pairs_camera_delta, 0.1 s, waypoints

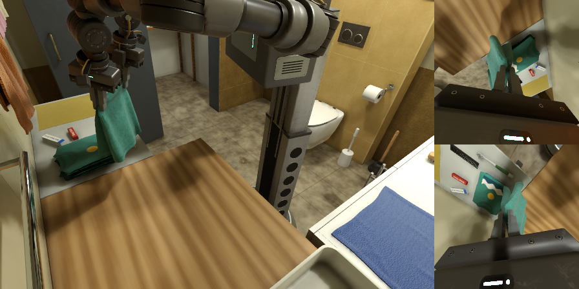R -308 -199 800, -25 80 54, 96 27 5, 7. L -327 -110 685, -23 67 70, -96 -27 -5, 8. Base. Camera 1513, 0 -79 -62

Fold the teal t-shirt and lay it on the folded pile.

R: position x=-1 y=+0 z=+0 rotation rx=+0.0 ry=+0.3 rz=+0.1 grip=-1 | L: position x=+1 y=+0 z=+1 rotation rx=-0.3 ry=+0.3 rz=+0.2 grip=-1 | base forward=+0 left=+0 turn_left=-0.2
